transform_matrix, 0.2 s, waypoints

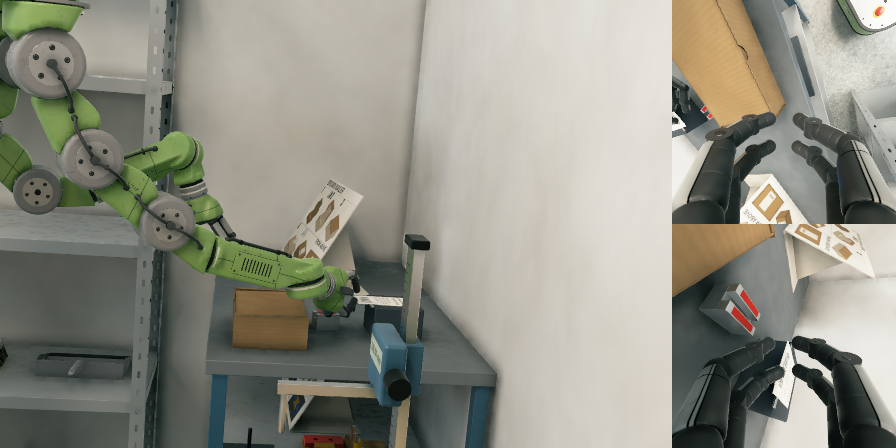R 742 -17 86, 69 65 -32, 23 22 95, 18, tips 18 -17 146, 18 17 147, -18 17 146, -18 -8 144. L 486 142 135, 35 -7 -94, -70 64 -31, 18, tips 18 17 147, 18 -17 147, -18 -17 147, -18 17 146. Base. Camera -85 -1720 537, 41 90 -15, 91 -41 8
right matrix: -0.684 0.229 0.692 0.742 0.729 0.222 0.647 -0.017 -0.005 0.948 -0.320 0.086; gripper: 0.018; thumb: 0.018 -0.017 0.146; index: 0.018 0.017 0.147; middle: -0.018 0.017 0.146; ring: -0.018 -0.008 0.144
left matrix: -0.624 -0.701 0.347 0.486 -0.761 0.645 -0.067 0.142 -0.177 -0.306 -0.936 0.135; gripper: 0.018; thumb: 0.018 0.017 0.147; index: 0.018 -0.017 0.147; middle: -0.018 -0.017 0.147; ring: -0.018 0.017 0.146
base: 0.000 0.000 0.000

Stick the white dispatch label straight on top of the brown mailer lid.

right matrix: -0.689 0.240 0.684 0.741 0.725 0.220 0.653 -0.015 0.006 0.946 -0.325 0.080; ring: -0.018 -0.056 0.150
left matrix: -0.624 -0.701 0.343 0.488 -0.761 0.645 -0.067 0.142 -0.175 -0.303 -0.937 0.133; middle: -0.018 -0.017 0.146
base: -0.001 0.000 0.000
